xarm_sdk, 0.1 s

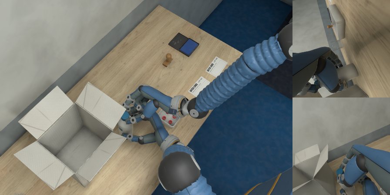R 761 -16 203, 38 67 -63, 87 -50 -1, 13, tips 26 48 198, 28 101 200, 11 72 101, -18 69 90. L 760 -12 78, 82 48 -31, -50 87 0, 60, tips 27 -31 198, 36 -117 200, 7 -117 200, -22 -116 194. Camera 416 381 1329, 26 -40 -88, -79 -61 4
right.set_servo_cartesian([761.4, -15.6, 202.7, -179.3, -50.8, 59.4])
right.set_gripper_position(71)
right.move_thumb(25.7, 48.0, 197.6)
right.move_index(28.4, 101.5, 199.6)
right.move_middle(11.5, 71.9, 101.1)
right.move_ring(-18.4, 68.6, 89.8)
left.set_servo_cartesian([759.6, -11.8, 77.7, 179.7, 71.9, -150.3])
left.set_gripper_position(334)
left.move_thumb(26.5, -31.0, 198.1)
left.move_index(36.2, -117.3, 199.9)
left.move_middle(7.1, -117.1, 199.8)
left.move_ring(-21.9, -115.8, 193.6)

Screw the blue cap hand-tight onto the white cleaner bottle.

right.set_servo_cartesian([761.4, -13.2, 204.8, -180.2, -50.0, 48.6])
right.set_gripper_position(1)
right.move_thumb(31.0, 73.2, 190.4)
right.move_index(32.4, 76.9, 191.7)
right.move_middle(11.5, 72.0, 101.0)
right.move_ring(-18.4, 68.1, 90.2)
left.set_servo_cartesian([758.9, -12.0, 77.2, 180.1, 71.9, -150.0])
left.set_gripper_position(251)
left.move_thumb(28.3, -57.1, 193.2)
left.move_index(37.0, -103.1, 196.7)
left.move_middle(7.0, -108.3, 197.6)
left.move_ring(-21.6, -112.5, 192.9)
